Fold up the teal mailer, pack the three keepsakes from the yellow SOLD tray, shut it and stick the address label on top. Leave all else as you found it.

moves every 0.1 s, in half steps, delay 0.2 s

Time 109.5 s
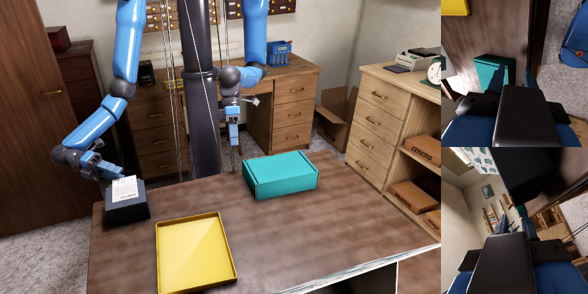C533 R414650443593516467492597525030e403604518 L506642472502591459495541591040e534609568

hold
hold
hold
hold
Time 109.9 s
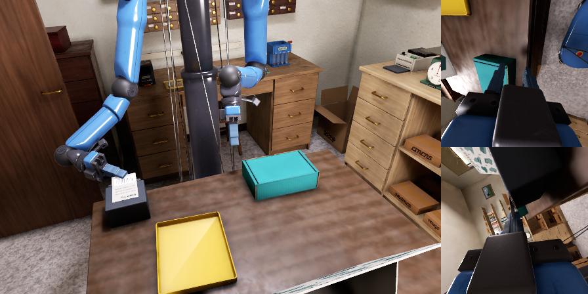C533 R416649442593516466492597524000e405604518 L506642473502591459495541591040e534609568

R503462499 L514496487499486506500
R509424500 L526492473497470514500
R528432506 L531488471498464517500
R551460511 L532488474498466517460
R576482516498502499500 L531490471496466516500
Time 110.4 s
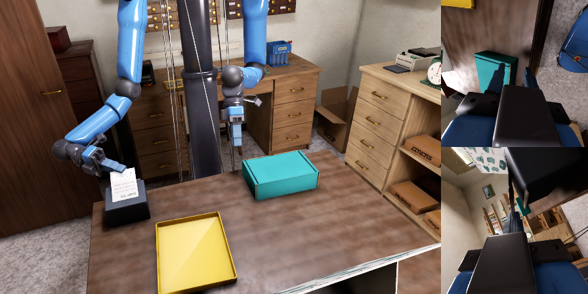C533 R417644442593516466492597524000e408606522 L508642470502591459486541590040e533609567

R597496518 L531490471497466514500
R606500518496502498500 L531490471497466514500
R606500518 L531490471496466516500
R606502518 L533490472498466517500
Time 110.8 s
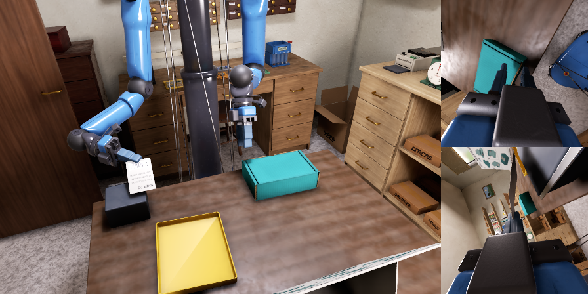C533 R430636444592517466492597524000e418609533 L515640464502590457458539582032e531609563

R604500517496502498500 L533490472499466515500
R604500517 L532490474497466514500
R605500520 L532488474496466516500
R605500520498502499500 L533490472498466517500
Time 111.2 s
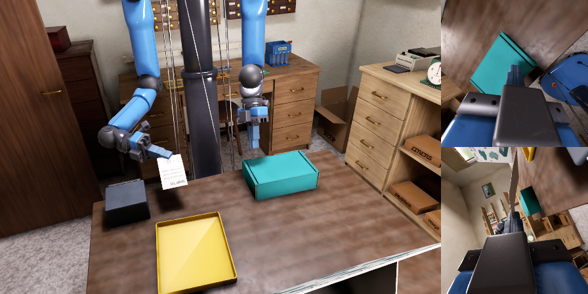C533 R457636448592515464493597522000e424609545 L523637457502590456430533564000e530609558

R606502518496502498500 L533492472499466515500
R604502517 L532490474497466514500
R604502517498502499500 L532490474496466516500
R606500518 L534492475496466516500
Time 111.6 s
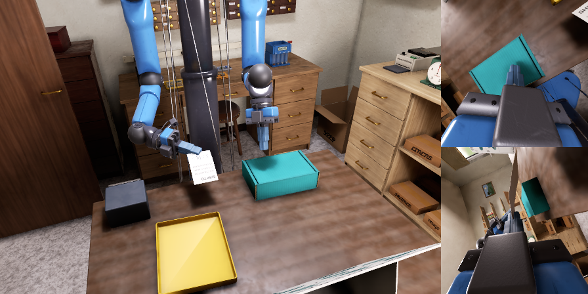C533 R478636452592514463493598521000e423609552 L530635451503589455414525545000e530609552

R606500518498502499500 L534490475497466514500
R607500517 L534490475499464515500
R607502517497500501500 L534490475498464517500
R607502517496500500500 L534492475496466516500
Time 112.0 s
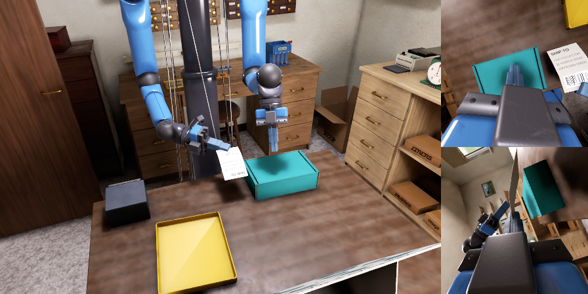C533 R502637456592513462494598520000e420609550 L537633445504589454403515520000e531609547

R609502518 L531492476497470514500
R609502518498502499500 L518496487500482509500
R600502517 L506498497
R560500512
